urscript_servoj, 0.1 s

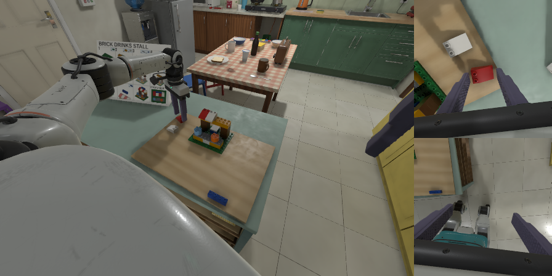R joints 138 25 -100 96 -46 97 -110, 363 -84 370, 0 0 -100, 0 -100 0, 128. L joints 81 59 -88 51 -90 82 -19, 515 559 38, 0 0 -100, 18 98 0, 58. Torso joints 371. Base. Head 41 45. Camera 131 53 511, 53 46 -71, 66 -75 0
servoj([2.4044, 0.4432, -1.7407, 1.6743, -0.8070, 1.6994, -1.9256]) # right
rq_move(0) # right
servoj([1.4103, 1.0363, -1.5424, 0.8985, -1.5672, 1.4338, -0.3247]) # left
rq_move(140) # left
set_torso([0.371])
set_base([0.000, 0.000, 0.0000])
set_head([0.7198, 0.7923])

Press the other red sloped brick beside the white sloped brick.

servoj([1.3857, 1.0284, -1.5431, 0.8860, -1.5629, 1.4083, -0.3300]) # left
